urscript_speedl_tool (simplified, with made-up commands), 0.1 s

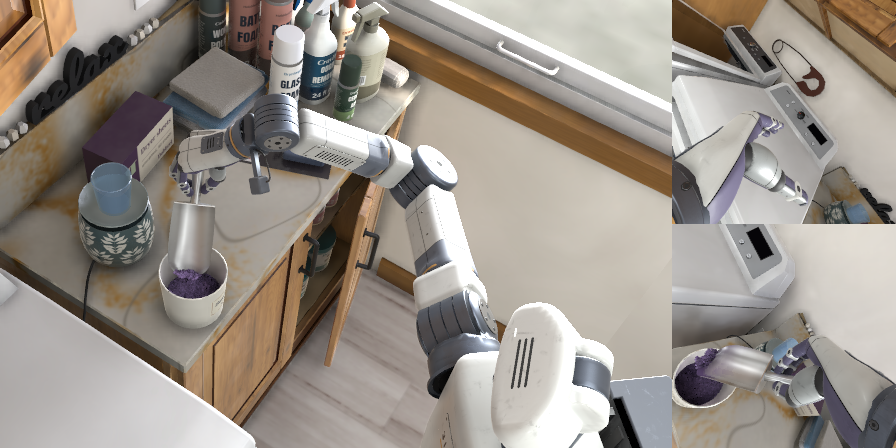R -104 1126 935, -11 98 15, -99 -11 -4, 10, tips 15 34 124, 24 58 126, 6 60 125, -10 43 55, -22 42 51. L -63 1034 360, -50 19 85, 86 -5 51, 96, tips 15 12 123, 21 -106 124, 4 -106 125, -13 -107 122, -28 -104 102. Base. Camera 1387, 10 79 61, 99 -12 0

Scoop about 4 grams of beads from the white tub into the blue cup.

right: speedl(in_tool([-0.005, 0.001, -0.012, 0.00, 0.05, 0.01]), a=5)
right: rq_move(255)
right: set_thumb([0.000, 0.000, 0.000])
right: set_index([0.000, 0.000, 0.000])
right: set_middle([0.000, 0.000, 0.000])
right: set_ring([0.000, 0.000, 0.000])
right: set_little([0.000, 0.000, 0.000])
left: speedl(in_tool([0.000, 0.000, 0.000, 0.00, 0.00, 0.00]), a=5)
left: rq_move(0)
left: set_thumb([0.000, 0.000, 0.000])
left: set_index([0.000, 0.000, 0.000])
left: set_middle([0.000, 0.000, 0.000])
left: set_ring([0.000, 0.000, 0.000])
left: set_little([0.000, 0.000, 0.000])
set_base([0.000, 0.000, 0.00])
